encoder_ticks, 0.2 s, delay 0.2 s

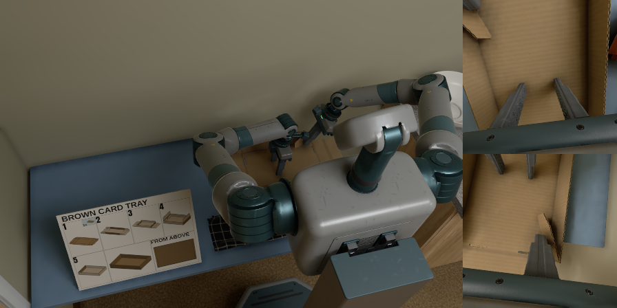R joints 74 35 -117 77 -72 38 -60, 622 -192 36, 0 38 -93, 100 1 0, 0. L joints 58 7 -94 77 60 -76 -15, 548 -41 15, 0 0 -100, -100 -1 0, 56. Torso joints 889. Base. Camera -386 438 1550, 55 -17 -82, -24 -97 4
2887,2446,717,2924,1225,2477,1360,0,2703,2132,981,2921,2726,1183,1876,56,889,0,0,2048

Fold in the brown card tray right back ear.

2886,2443,722,2915,1230,2483,1354,0,2697,2129,977,2908,2723,1190,1870,56,889,0,0,2048
